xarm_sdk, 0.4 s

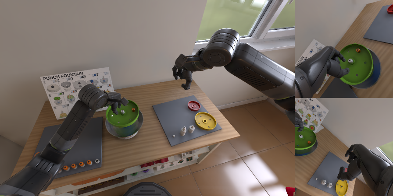R 475 -139 1131, 0 1 -100, 94 34 0, 25, tips 16 19 106, 16 75 108, 6 44 75, -10 41 66, -21 39 59. L 461 153 973, 0 0 -100, -99 17 0, 14, tips 15 -26 125, 15 -67 126, 7 -43 74, -10 -40 66, -21 -39 60. Base. Head 0 46. Camera 75 0 1459, 69 0 -72, 0 -100 0
right.set_servo_cartesian([475.5, -138.7, 1131.4, 179.8, -0.3, 110.2])
right.set_gripper_position(219)
right.move_thumb(16.5, 19.4, 106.1)
right.move_index(16.3, 74.7, 107.5)
right.move_middle(6.3, 43.5, 74.8)
right.move_ring(-9.7, 40.6, 65.7)
right.move_little(-21.4, 38.9, 59.4)
left.set_servo_cartesian([460.8, 153.0, 972.6, -179.8, 0.1, -99.7])
left.set_gripper_position(124)
left.move_thumb(14.8, -26.2, 124.5)
left.move_index(14.9, -67.1, 125.8)
left.move_middle(6.6, -43.3, 74.0)
left.move_ring(-9.8, -39.9, 66.0)
left.move_little(-21.1, -38.9, 59.6)
base.move(0.0, 0.0, 0.0)
head.move(0.0, 45.8)

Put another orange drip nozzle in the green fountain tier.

right.set_servo_cartesian([475.6, -138.4, 1131.3, 179.7, -0.2, 110.1])
right.set_gripper_position(224)
right.move_index(16.1, 74.7, 107.6)
right.move_middle(6.3, 43.2, 74.7)
right.move_ring(-9.7, 40.6, 65.5)
right.move_little(-21.2, 38.9, 59.4)
left.set_servo_cartesian([400.6, 230.0, 963.3, -180.1, 0.0, -101.9])
left.set_gripper_position(128)
left.move_thumb(14.9, -25.8, 124.5)
left.move_index(14.8, -67.4, 125.8)
left.move_middle(6.6, -43.2, 73.4)
left.move_ring(-9.8, -39.9, 65.9)
left.move_little(-20.9, -38.8, 59.7)
